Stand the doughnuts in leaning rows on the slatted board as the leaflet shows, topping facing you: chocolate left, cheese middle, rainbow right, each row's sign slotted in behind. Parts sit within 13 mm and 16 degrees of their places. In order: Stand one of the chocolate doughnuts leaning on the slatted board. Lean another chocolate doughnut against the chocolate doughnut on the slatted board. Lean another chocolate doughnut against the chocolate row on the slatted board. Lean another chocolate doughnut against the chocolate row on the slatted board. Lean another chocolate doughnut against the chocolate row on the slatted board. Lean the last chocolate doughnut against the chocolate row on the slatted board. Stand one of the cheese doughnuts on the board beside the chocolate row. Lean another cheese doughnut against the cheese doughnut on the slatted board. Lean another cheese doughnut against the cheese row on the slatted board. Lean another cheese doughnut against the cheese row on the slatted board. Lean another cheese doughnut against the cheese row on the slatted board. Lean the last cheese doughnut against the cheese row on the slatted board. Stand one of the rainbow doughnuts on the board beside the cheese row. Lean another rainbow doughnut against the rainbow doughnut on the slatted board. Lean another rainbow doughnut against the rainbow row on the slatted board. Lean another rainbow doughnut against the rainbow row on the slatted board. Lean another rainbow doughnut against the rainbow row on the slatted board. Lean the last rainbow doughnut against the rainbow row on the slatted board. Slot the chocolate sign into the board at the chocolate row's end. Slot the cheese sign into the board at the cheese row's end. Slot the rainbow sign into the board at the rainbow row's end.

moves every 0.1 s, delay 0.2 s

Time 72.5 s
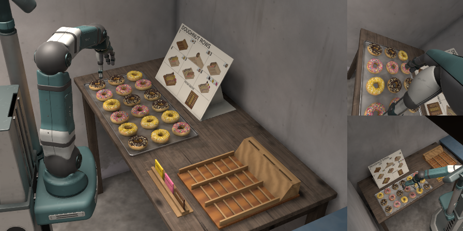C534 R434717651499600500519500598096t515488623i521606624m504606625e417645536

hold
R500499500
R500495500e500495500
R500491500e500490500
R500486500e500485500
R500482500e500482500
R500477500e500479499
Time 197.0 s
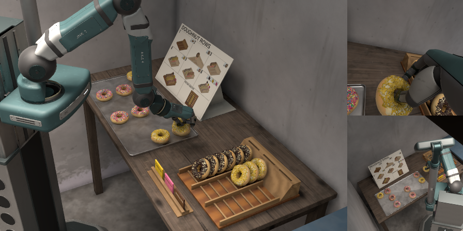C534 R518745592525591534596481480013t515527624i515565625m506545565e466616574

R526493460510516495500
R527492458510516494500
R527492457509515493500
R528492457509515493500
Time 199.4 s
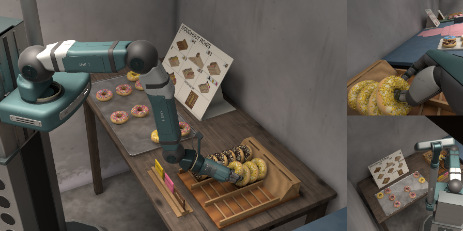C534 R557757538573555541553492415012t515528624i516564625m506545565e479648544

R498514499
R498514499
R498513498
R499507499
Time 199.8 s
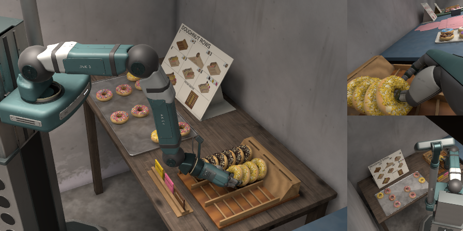C534 R556763537573555541552495415012t515528624i516564625m506545565e479653544

hold
hold
R500500500t501503499i500497499
Rt500499500i500499500
Rt500498500i500502500
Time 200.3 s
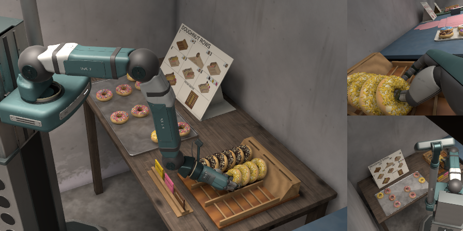C534 R556764537573555541552495415012t515528624i516564625m506545565e479654544

Rt500496500i500504500
Rt500496500i500505500
Rt500497500i500504500m500500501
Ri500503500m500499503
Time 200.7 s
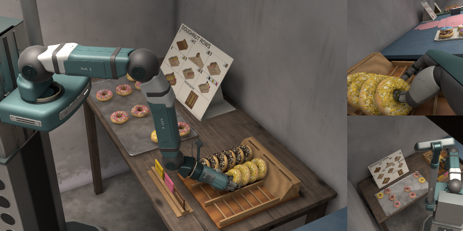C534 R556764537573555541552495415017t515525624i515567625m506545565e479655544

hold
R496496498500501500500m500499505
R489491494m500499505
R483481496500501501500m500500505
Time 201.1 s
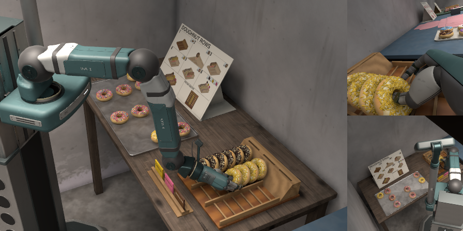C534 R556764537573555541552495414020t514522624i515571625m506544568e479654544

R480470504499499501500m500500502
R481464517497496502500m500500502
R482465530496493503500m500500502
R482473541495490504500
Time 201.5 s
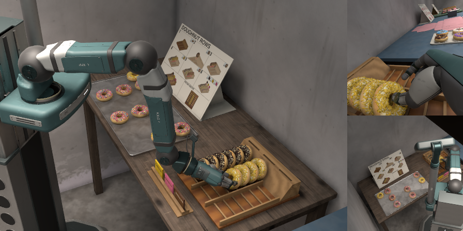C534 R549755537573556540551494414020t514522624i515571625m506543572e477641544

R481484548494488504500
R480493551493487504500
R479499553493486504500
R479501553493486503500
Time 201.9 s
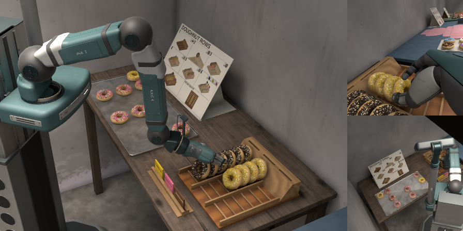C534 R540745556562564545565490425020t514522624i516571625m506543574e474630553

R479501553493485503500
R479501553493485503500
R479502554494485503500
R479502554493484503500
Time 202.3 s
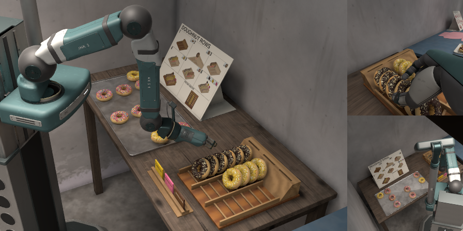C534 R531746574550571549578487439020t514522624i516571625m506543574e473627565

R479501553493483502500
R478501553493483502500
R478501553493483502500
R478501554493483502500
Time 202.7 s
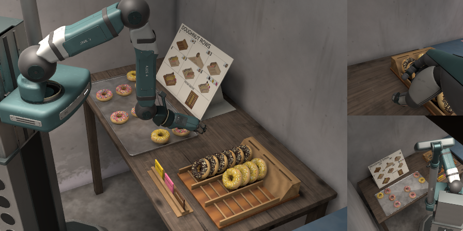C534 R521747598535578551591484462020t514522624i516571625m506543574e470624578

R478501554493483501500
R478501553493483500500
R478501553493482500500
R478501554493482500500
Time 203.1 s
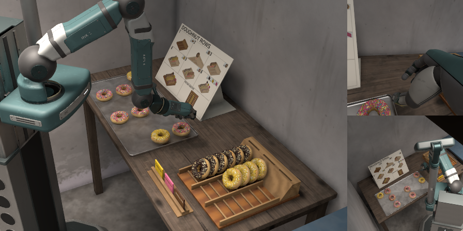C534 R512748619521584550598483488020t514522624i516571625m506543574e465622590

R477501554493483500500
R477501553493483500500
R477501553493483499500
R477501554493483499500
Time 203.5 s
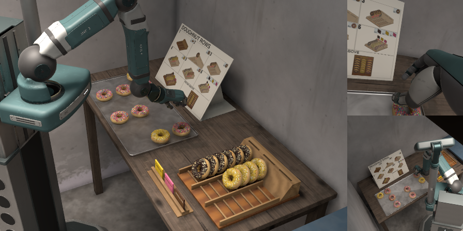C534 R504749638511589545598483511020t514522624i516571625m506543574e458621602

R477501554494483499500
R476501553494483499500
R476501552494484498500
R476501553494484498500
